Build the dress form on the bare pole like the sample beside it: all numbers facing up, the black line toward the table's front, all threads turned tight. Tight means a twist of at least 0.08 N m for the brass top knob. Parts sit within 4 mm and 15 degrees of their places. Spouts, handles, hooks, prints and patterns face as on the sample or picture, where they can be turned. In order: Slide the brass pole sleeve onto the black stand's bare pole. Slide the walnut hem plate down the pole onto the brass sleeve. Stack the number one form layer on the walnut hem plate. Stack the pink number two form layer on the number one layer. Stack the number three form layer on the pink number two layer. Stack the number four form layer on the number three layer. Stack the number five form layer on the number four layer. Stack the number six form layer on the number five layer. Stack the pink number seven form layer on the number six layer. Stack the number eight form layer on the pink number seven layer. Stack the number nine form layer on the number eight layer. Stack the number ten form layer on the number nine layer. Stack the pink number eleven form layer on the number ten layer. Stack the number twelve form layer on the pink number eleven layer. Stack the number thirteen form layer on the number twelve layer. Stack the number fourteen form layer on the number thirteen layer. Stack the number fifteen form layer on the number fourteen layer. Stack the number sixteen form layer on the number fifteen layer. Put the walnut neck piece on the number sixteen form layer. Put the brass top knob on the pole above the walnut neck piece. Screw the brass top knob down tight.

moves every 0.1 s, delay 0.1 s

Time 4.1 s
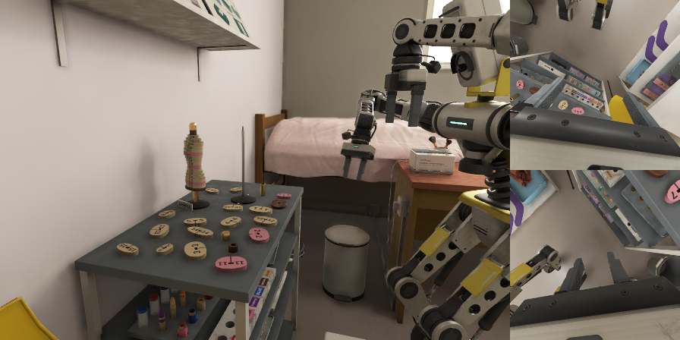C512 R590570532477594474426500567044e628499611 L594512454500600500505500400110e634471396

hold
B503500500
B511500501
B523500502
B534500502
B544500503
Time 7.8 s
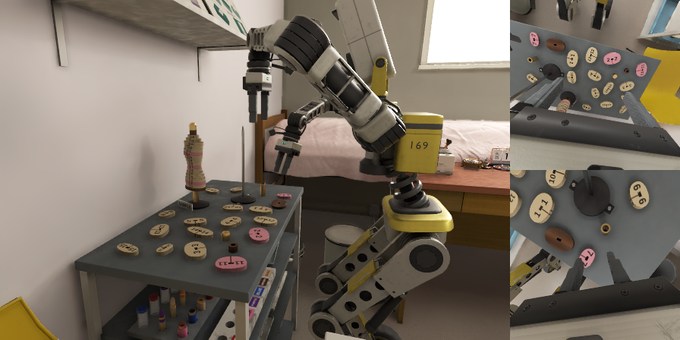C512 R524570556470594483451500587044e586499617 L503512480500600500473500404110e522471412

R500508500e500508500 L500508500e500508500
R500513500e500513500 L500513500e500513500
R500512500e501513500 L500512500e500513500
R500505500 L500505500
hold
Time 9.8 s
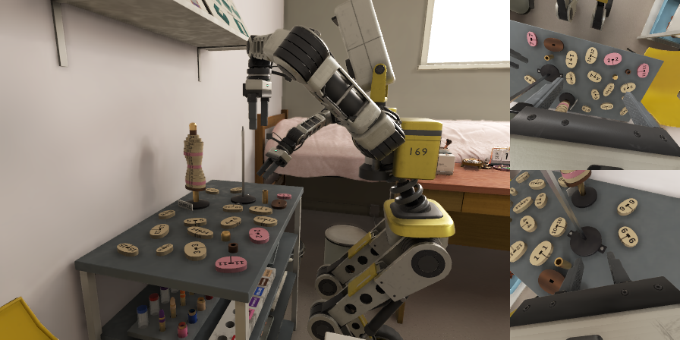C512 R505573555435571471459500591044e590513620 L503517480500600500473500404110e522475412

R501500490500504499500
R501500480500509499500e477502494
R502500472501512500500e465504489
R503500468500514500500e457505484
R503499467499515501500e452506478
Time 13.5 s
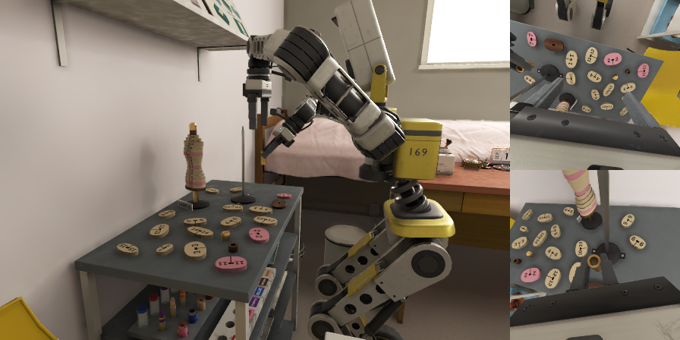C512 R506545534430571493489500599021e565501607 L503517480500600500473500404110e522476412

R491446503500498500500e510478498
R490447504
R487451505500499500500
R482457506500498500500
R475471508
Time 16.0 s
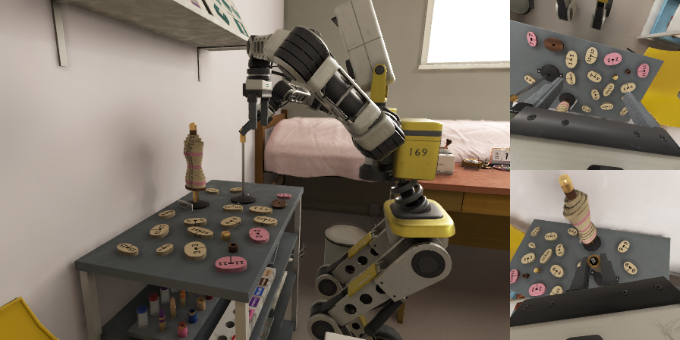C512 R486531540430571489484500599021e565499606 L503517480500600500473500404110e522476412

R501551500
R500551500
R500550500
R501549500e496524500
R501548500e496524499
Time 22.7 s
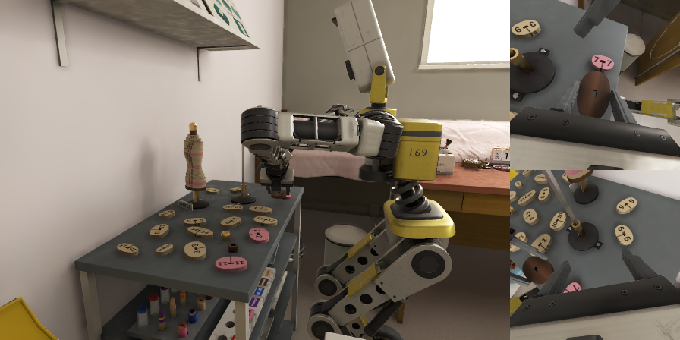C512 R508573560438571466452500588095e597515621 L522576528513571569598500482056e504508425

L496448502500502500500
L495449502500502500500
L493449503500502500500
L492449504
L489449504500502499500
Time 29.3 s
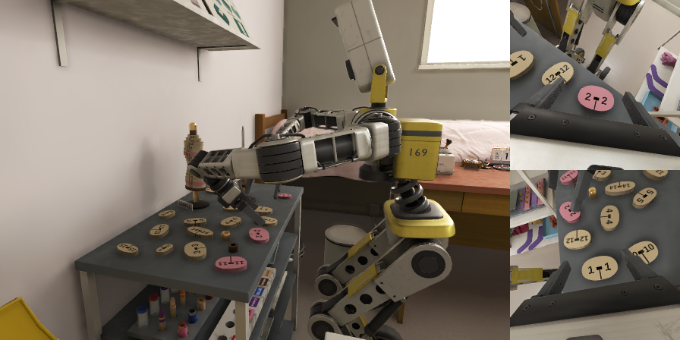C512 R504579507477571433406500533095e555517601 L504578460570571511515500401108e512526402

L501501496500502500500
hold
hold
R500510500
R500520501
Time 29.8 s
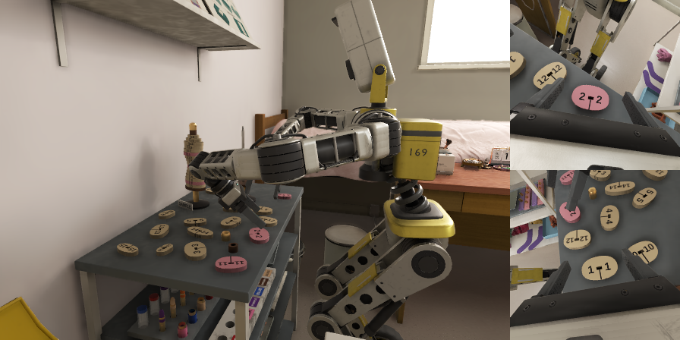C512 R504579507477571433406500533095e555517601 L504579458570571509512500401108e513526401

R500524501
R500523500
R500519500e496505496
R500513500e498503498
R499506500
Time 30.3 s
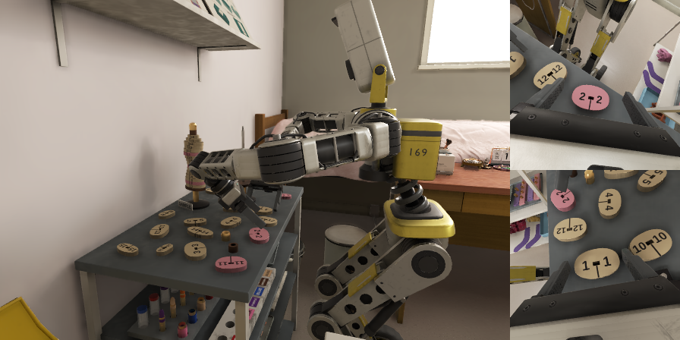C512 R504590507477571433406500533095e554523600 L504579458570571509512500401108e513526401

hold
hold
R500499500501500500486
hold
R501500500500500500500
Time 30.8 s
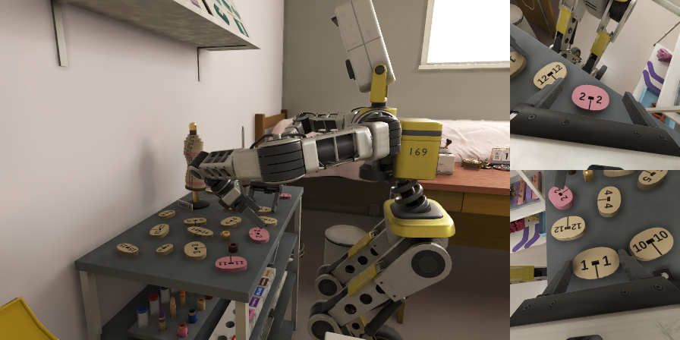C512 R504591507477571434406500533082e553523599 L504579458570571509512500401108e513526401

hold
R500498500
R499486500500501500500
R499473501500504500500
R499464502500510500500
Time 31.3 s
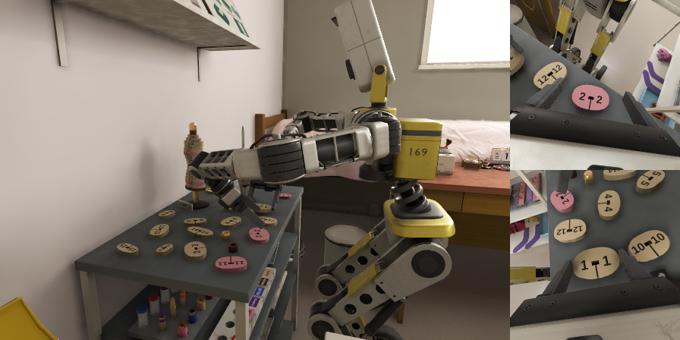C512 R504587507476571434406500534082e553522600 L504579458570571509512500401108e513526401

R498460502500516500500
R498459502500518500500
R497460504500519500500
R497460505499520500500
R497460505499520500500e505484499
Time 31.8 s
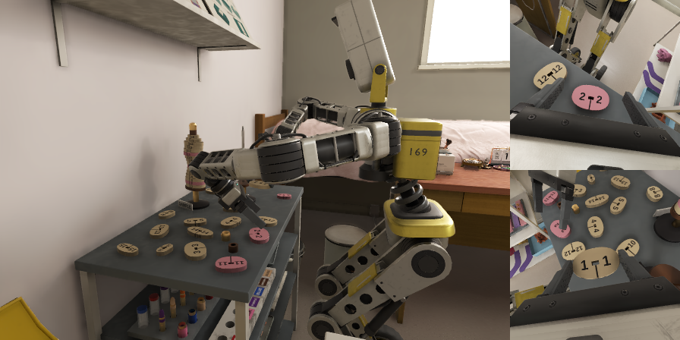C512 R503566509457571444420499561082e557507602 L504579458570571509512500401108e513526401

R497461505500520500500e503479496
R496462505500519499500e502477494
R496462507500519499500e502477493
R496462508500519500500e502475491
R495462509500519500500e503474490
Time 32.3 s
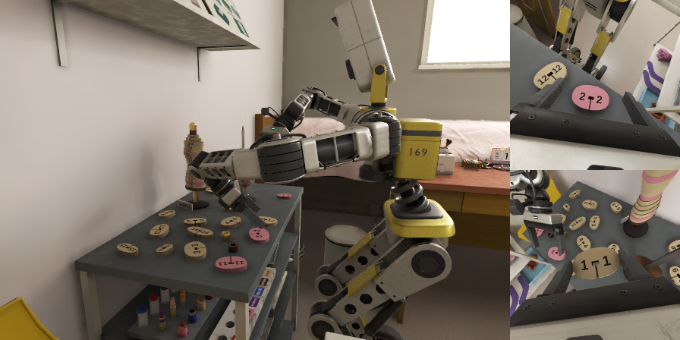C512 R501545513440571463447500585082e559496600 L504579458570571509512500401108e513526401

R495462510500519500500e504474489
R494463511500519500500e504475488
R493463513500519500500e505477488
R492465516500520500500e506478489
R491468520500519500500
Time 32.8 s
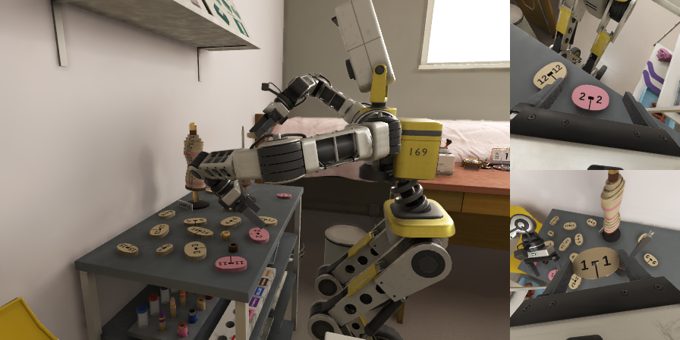C512 R498525519431571487481500598082e561483594 L504579458570571509512500401108e513526401

R488474525500519500500
R486481530500519500500
R485491533500518500500
R485498533500517500500
R487504528500514500500
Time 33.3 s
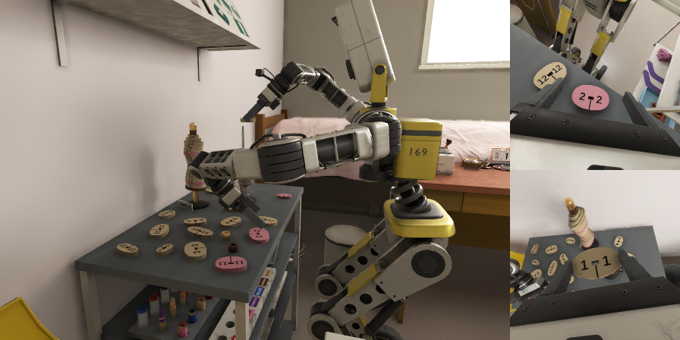C512 R491514534430571511516500599082e564477591 L504579458570571509512500401108e513526401

R490507520501510500500
R495505511501505501500
hold
R500500500
hold
hold
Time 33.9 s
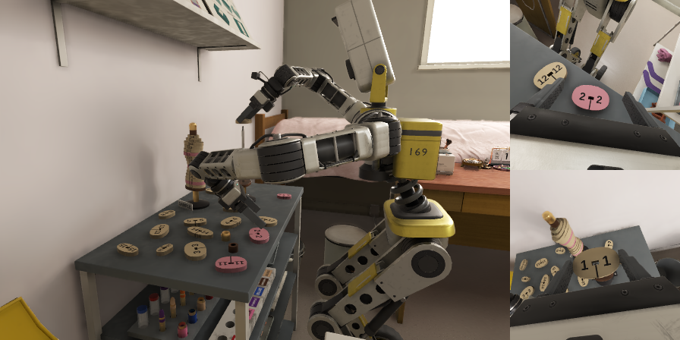C512 R488516541432570520528500596082e563478592 L504579458570571509512500401108e513526401

hold
R498503499 L500509500
R497506499 L500519500
R497508500 L499524500
R499509500 L499524500
R500511500 L500519500
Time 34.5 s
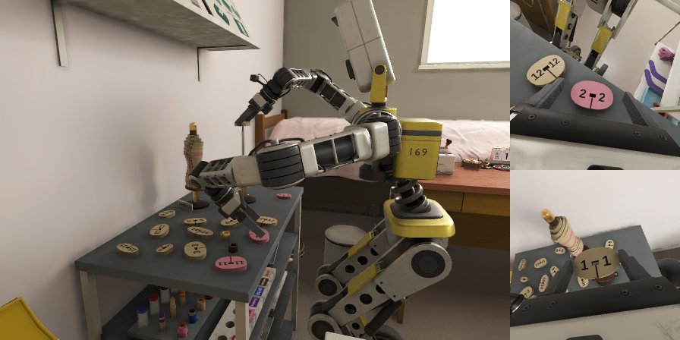C512 R487519541432570520528500596082e562478591 L504587458570571509512500401108e513529402

R500512500e499501500 L500513500500500500476
R500515500 L500506500
R500519500
R500531500
R500541500
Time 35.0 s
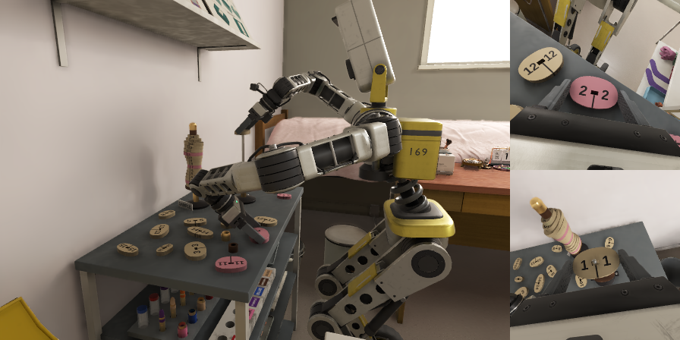C512 R487528541432570520528500596082e561480592 L504591458570570509512500401085e512531403

R500550500e487518500
R500554500e486521499
R501555500e484524498 Le498496500
R501554500e484527498
R500548500e486525497
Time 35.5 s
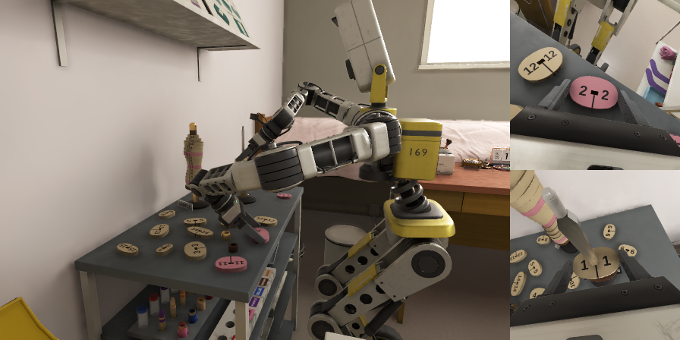C512 R487558541432570520528500596082e552494592 L504591458570571509512500401085e512530403

R500540500
R500529500
R501519500
R500510500
R500503500
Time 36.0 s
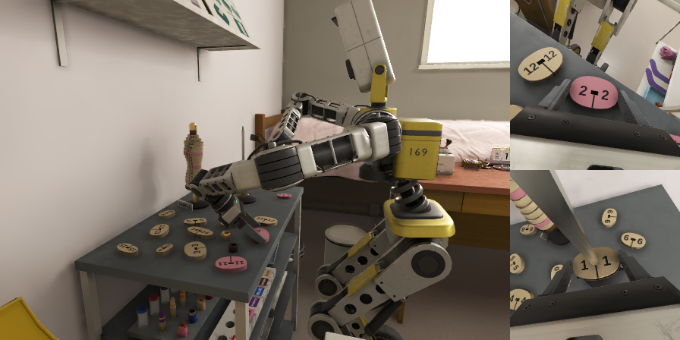C512 R487573541432570520528500596082e548502591 L504591458570571509512500401085e512530403

hold
hold
R500500500500501500525
hold
hold
hold
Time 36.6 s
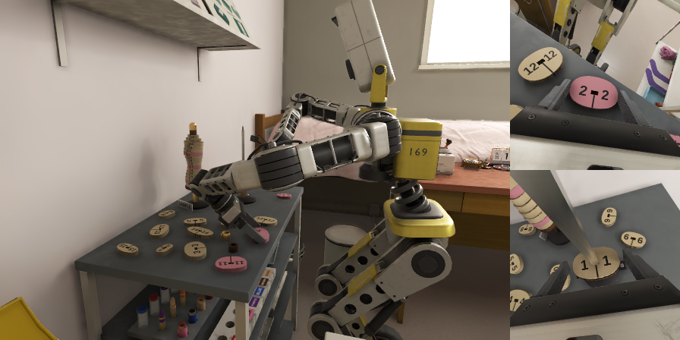C512 R487573541432570520528500596107e548503590 L504591458570571509512500401085e512530403

R502499500 L500498501
R514494498500499500500 L500487502500498500500
R526488496e507489505 L500475503500496500500
R531487501500498500500e513486512 L499468506500490500500
R530491511500497499486 L499467509500485500500
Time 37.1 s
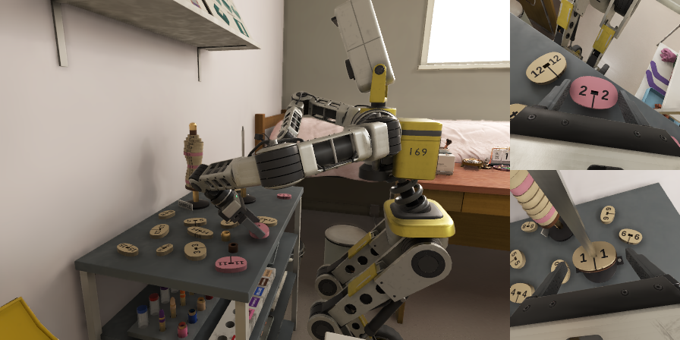C512 R492570540432570520527500596107e549501592 L504586459570571511515500401085e513528402

R524498526500496499500 L498467512500482500500
R518503537500495500473 L498469514500481500500
R515506545500494500500 L498472515500481500500
R516507548500494500496e562518541 L498473516500482500500
R516507548500495500500e569529537 L497474517500482500500
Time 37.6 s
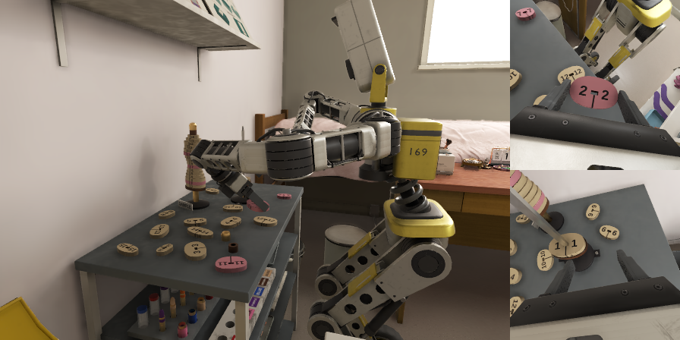C512 R505569555431571514519500598078e568501608 L503569465563571532545500411085e517522395

R515507546500495500500e569533527 L497474517500481499500
R512505539500496500500e560524517 L496475517500481499500
R510503530500497500500e544516507 L496475518500481500500
R505503517 L496476518501481500500
R502501506 L497476518501482500500
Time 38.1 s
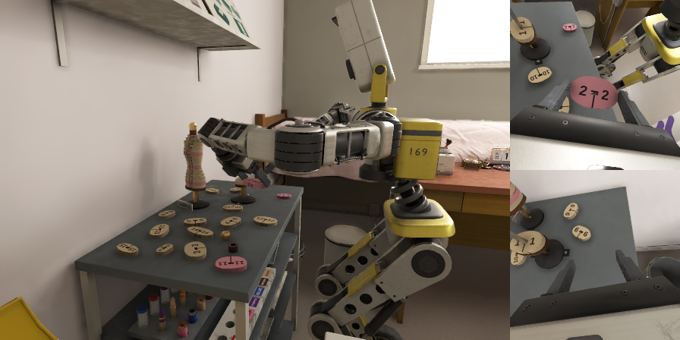C512 R512572577430571507511500599074e600514621 L501555475548571551573500432085e520518391

L496477517500482500500
L496477518500481500500
L496477518500481500500
L496477518500482500500
L495477518500482500500e500486502
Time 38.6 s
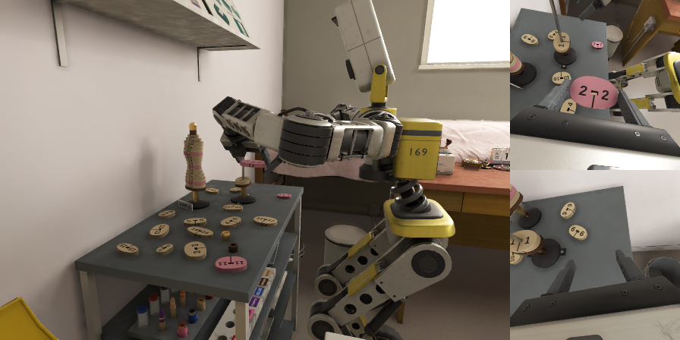C512 R512573578430571507510500599074e602515621 L499542484527571565592500461085e522514388

L495478518500481500500e500486502
L496478518500481500500e500486502
L496479518501481500500e499484505
L496479518500481500500e498483506
L496479518500481500500
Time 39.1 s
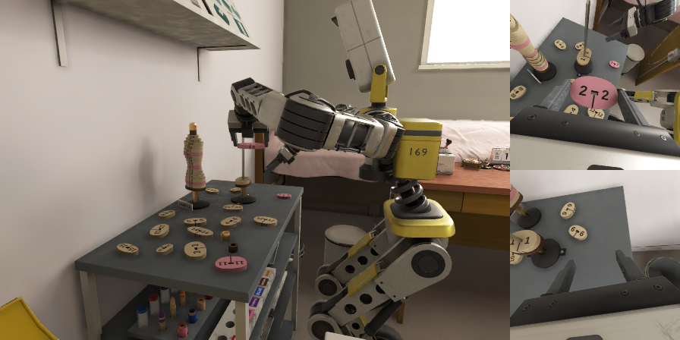C512 R512573578430571507511500599074e602515621 L496529495501571571600500499085e522504391

L495480518500481500500
L495481519500481500500
L496482519500482500500
L496482520501482500500
L495483520501481499500
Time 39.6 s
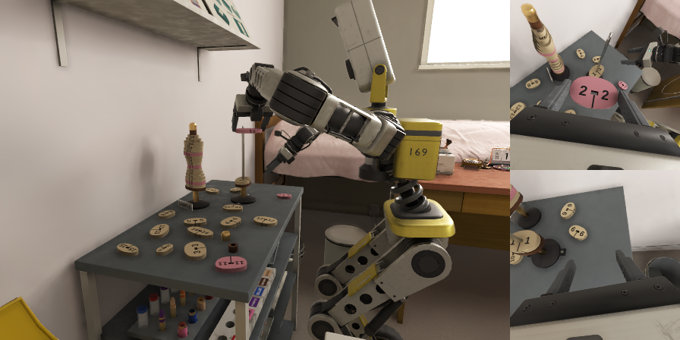C512 R512572578430571507511500599074e602515621 L494519505476571567595501533085e519492400

L495485521500481499500
L495488523500481500500
L496490523500481500500e501471534
L496493524500481500500
L496496524500481500500
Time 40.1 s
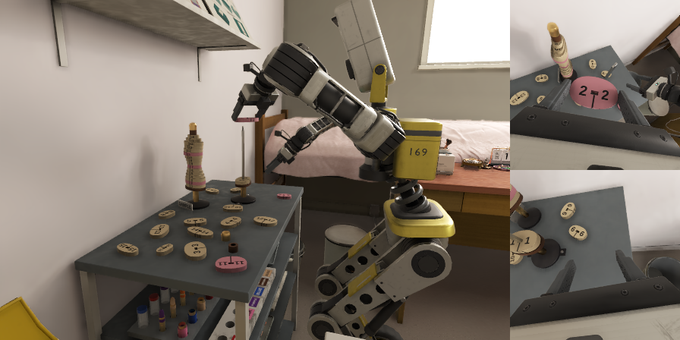C512 R512573578430571507511500599074e602515621 L491512516457571556580500560085e518481414

L496500525501481500500
L496502524501481500500
L496504524500481500500
L496505524500481500500
L496507523500482501500
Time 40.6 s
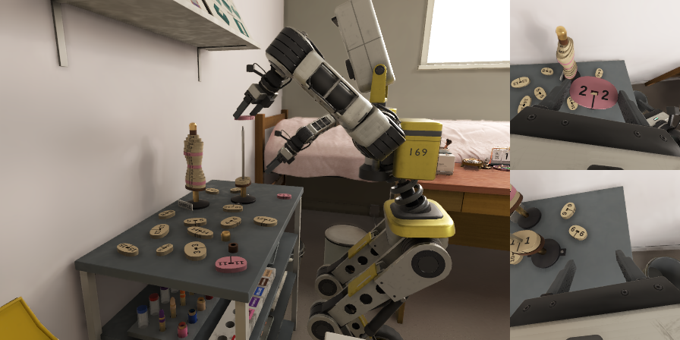C512 R512572578430571507511500599074e602515621 L489512529440571538553500585085e519471436

L497508522500484501500
L497507518500487500500
L498507513501491500500
L499504507501496500500
L500501502500499500500
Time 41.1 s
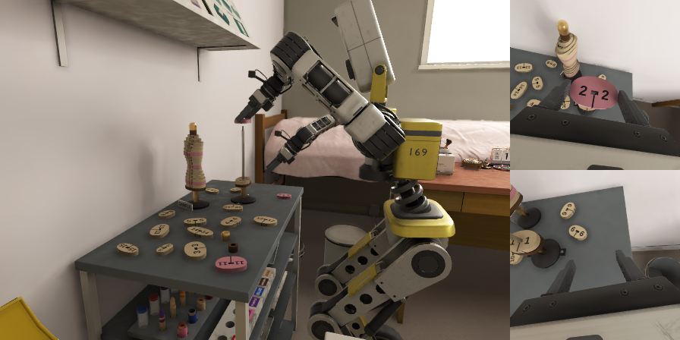C512 R512573578430571507511500599074e602515621 L487516540432571520529500596085e522470457

hold
hold
L499503501
L498506502
L498508502
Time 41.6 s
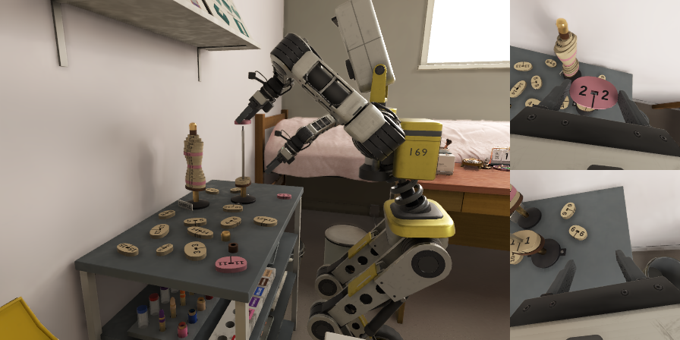C512 R512572578430571507511500599074e602515621 L487517541432571520528500596085e522470458

L499509501
L500510500
L501512500e500500501
L501514500
L500517500
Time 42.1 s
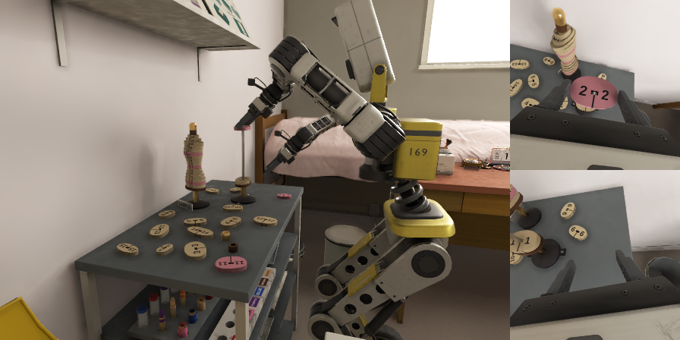C512 R512572578430571507511500599074e602515621 L487523541432571520528500596085e522471459

L500527500
L500538500
L500547500
L500552500
L500553500e492520514
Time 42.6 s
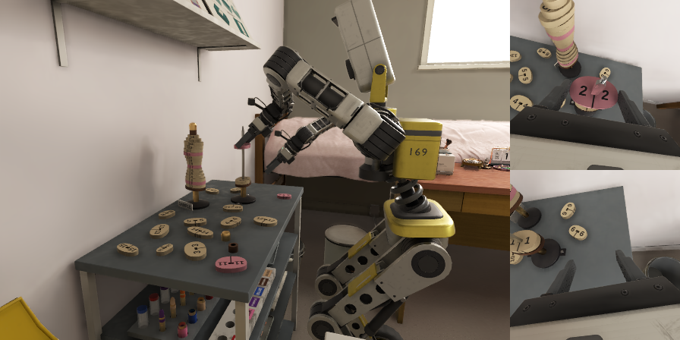C512 R512573578430571507511500599074e602515621 L487542541432571520528500596085e518477462

L500552500
L500546500
L500539499
L500528499
L501518500
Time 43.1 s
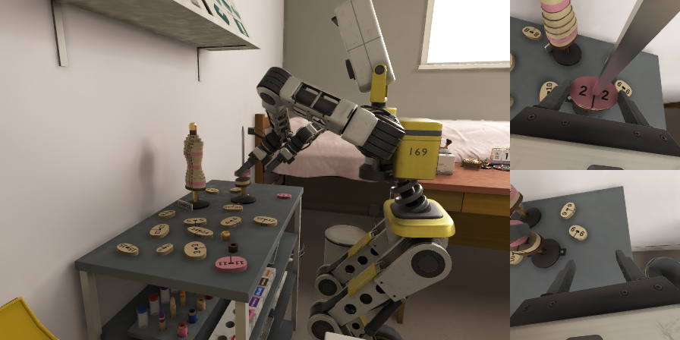C512 R512573578430571507511500599074e602515621 L486566541432571520528500596085e514489469

L501509500
L500503500
hold
hold
L500501500500500500525
hold
